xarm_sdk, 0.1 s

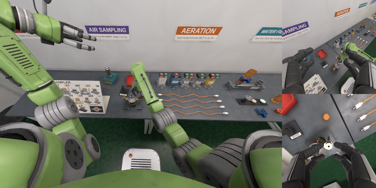R 528 32 176, -1 0 -100, -51 -86 0, 26, tips 18 -21 147, 18 21 147, -18 21 147, -18 -21 146. L 517 250 595, 62 -54 -57, -66 -75 0, 85, tips 18 50 147, 18 -50 147, -18 -50 147, -18 50 147. Base. Camera 106 3 788, 57 2 -82, 3 -100 0
right.set_servo_cartesian([528.2, 31.5, 176.0, 179.8, 0.4, -30.4])
right.set_gripper_position(172)
right.move_thumb(18.4, -20.7, 146.8)
right.move_index(18.4, 20.9, 146.6)
right.move_middle(-18.4, 20.5, 146.5)
right.move_ring(-18.4, -20.7, 146.5)
left.set_servo_cartesian([517.4, 250.2, 594.5, 179.8, -55.1, -41.1])
left.set_gripper_position(570)
left.move_thumb(18.4, 50.2, 146.7)
left.move_index(18.4, -50.4, 146.7)
left.move_middle(-18.4, -50.5, 146.8)
left.move_ring(-18.4, 50.3, 146.9)
base.move(0.0, 0.0, 0.0)

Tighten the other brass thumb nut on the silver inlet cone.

right.set_servo_cartesian([528.5, 31.7, 167.1, 179.9, 0.6, -28.4])
right.set_gripper_position(173)
right.move_index(18.4, 20.6, 146.9)
right.move_middle(-18.4, 20.6, 146.5)
right.move_ring(-18.4, -20.2, 146.7)
left.set_servo_cartesian([517.2, 250.8, 594.5, 179.9, -55.1, -41.2])
left.set_gripper_position(572)
left.move_thumb(18.4, 50.3, 146.7)
left.move_index(18.4, -50.6, 146.3)
left.move_middle(-18.4, -50.7, 146.8)
left.move_ring(-18.4, 51.1, 146.8)
base.move(0.0, 0.1, 0.0)
